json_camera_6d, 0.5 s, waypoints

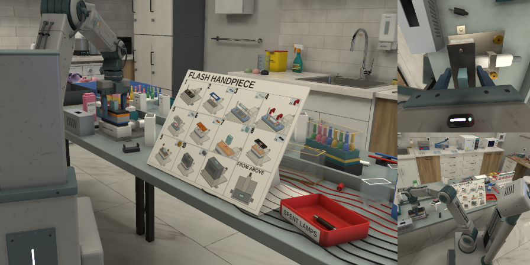R -302 -69 1430, -3 97 25, 76 -14 64, 62. Base. Camera 384, 2 -97 -25
{"arm": {"position": [-0.302, -0.069, 1.430], "rotation": [-0.653, -0.205, 0.729, 0.757, -0.140, 0.638], "gripper": 0.062}, "base": [0.000, 0.000, 0.000]}

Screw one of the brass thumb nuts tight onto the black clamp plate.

{"arm": {"position": [-0.284, -0.166, 1.453], "rotation": [-0.653, -0.207, 0.729, 0.757, -0.143, 0.637], "gripper": 0.034}, "base": [0.000, 0.000, 0.000]}
